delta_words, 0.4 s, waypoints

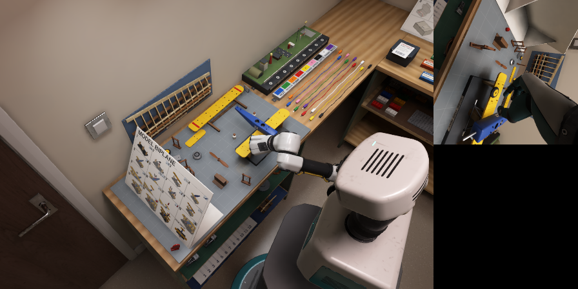R 135 1065 729, 7 68 73, -95 28 -17, 13, tips 15 27 124, 15 67 125, 6 43 74, -10 40 66, -22 39 60. Base. Camera 2071, -3 82 57, 100 4 0

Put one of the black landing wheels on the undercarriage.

R right 6 down 1 near 8 tipaway 16 ccw 19 tipright 12 close 1t500500500i500500500m500500500r500500499l501500500
